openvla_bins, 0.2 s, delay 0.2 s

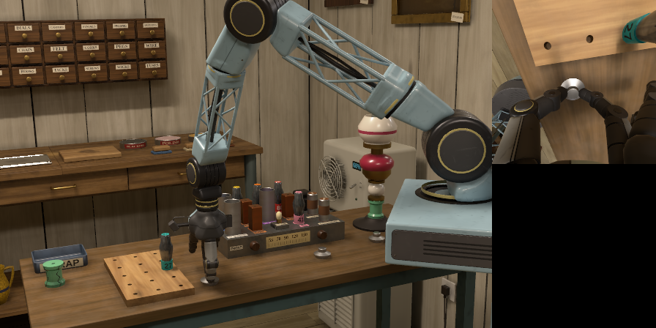R -99 285 1690, 1 96 27, -20 -26 94, 19, tips 0 -24 176, 30 124 157, 0 19 178, -30 125 157. Base. Camera 669, -3 -98 -21

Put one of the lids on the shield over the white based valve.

128 124 127 128 128 128 4 128 133 126 128 126 130 128 120 125 128 124 132 128 128 128
